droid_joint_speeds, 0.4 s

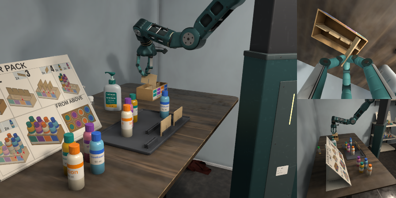R joints -38 34 71 -41 -93 -102, 529 260 129, 9 4 -100, -71 70 -3, 1, tips 0 -11 153, 7 4 151, -6 4 152. Torso joints 699. Base. Camera -836 677 398, 92 -29 -27, -30 -95 1

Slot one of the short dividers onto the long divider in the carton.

[-0.03, -0.03, -0.08, -0.06, 0.08, 0.10, 1.00, 0.000, 0.000, 0.000, 0.000, 0.000, 0.000, 0.000, -0.003, 0.002, 0.000, 0.000, 0.000, 0.000]
